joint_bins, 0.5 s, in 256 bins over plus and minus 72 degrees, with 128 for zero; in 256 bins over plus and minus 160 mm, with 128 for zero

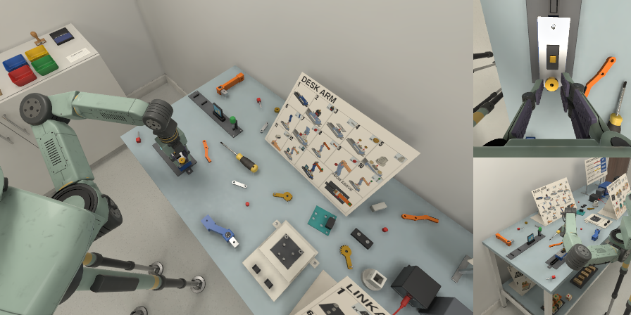R joints -50 111 70 133 62 89 -144, 520 -122 65, 0 0 -100, 85 -53 0, 31. Torso joints 591. Base. Camera 177 -476 795, 47 18 -86, 27 -96 -5

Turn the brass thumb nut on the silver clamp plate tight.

128 128 128 128 128 128 127 1 128 128 128 128
